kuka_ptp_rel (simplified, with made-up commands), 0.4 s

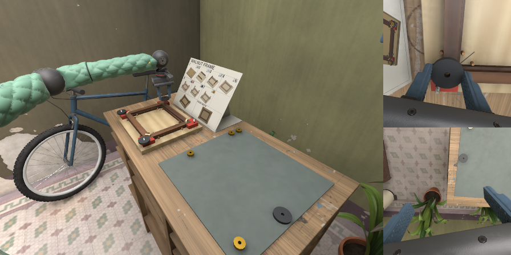R joints 126 60 -92 98 -67 115 -137, 678 -418 483, 0 0 -100, 0 100 0, 110. L joints 87 47 -84 72 -92 93 -92, 942 431 92, 0 -1 -100, -89 45 0, 46. Torso joints 604. Base. Camera 284 -330 519, 64 55 -54, 64 -77 -3

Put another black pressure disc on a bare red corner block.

R: PTP_REL {A1 0.04, A2 0.07, A3 -0.02, A4 0.12, A5 0.02, A6 -0.03, A7 0.05}
L: PTP_REL {A1 1.05, A2 -1.49, A3 -2.21, A4 -7.33, A5 0.84, A6 -1.16, A7 -5.40}
L: GRIP(36.2)
